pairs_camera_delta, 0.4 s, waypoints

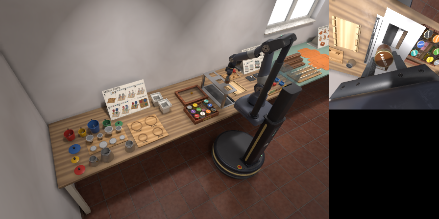R 631 -315 2017, -1 69 72, -40 66 -64, 49. Base. Camera 1510, 1 -70 -72

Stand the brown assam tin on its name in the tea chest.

position x=-146 y=+46 z=-59 rotation rx=-0.2 ry=-2.4 rz=-1.7 grip=-10 | base forward=+0 left=+0 turn_left=+0.0
